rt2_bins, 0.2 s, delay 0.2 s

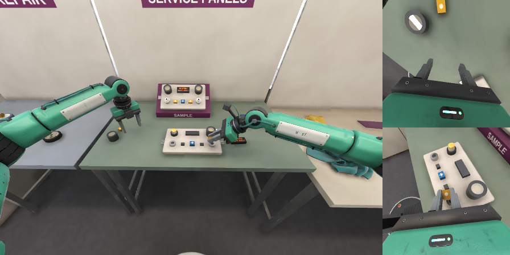R 585 -89 79, 18 71 -68, 97 -24 1, 19. L 659 294 82, -1 0 -100, 66 -75 0, 67. Base. Head 0 40. Camera 141 0 516, 76 0 -64, 0 -100 0

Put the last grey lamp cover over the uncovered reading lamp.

0 130 135 123 128 128 142 255 127 161 121 129 128 149 99 128 128 128 128 128
